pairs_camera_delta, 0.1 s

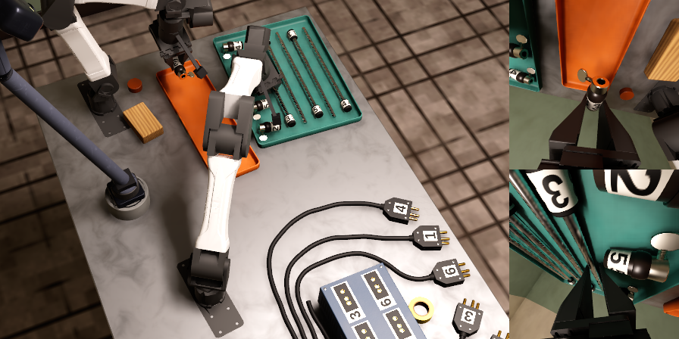R 47 -207 1994, 17 -2 98, -86 48 16, 17. L -195 -261 1936, -13 30 94, -89 38 -25, 22. Camera 2376, 1 -56 -83

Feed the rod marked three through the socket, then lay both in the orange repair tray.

R: grip=-2 | L: position x=+0 y=+0 z=+0 grip=-10
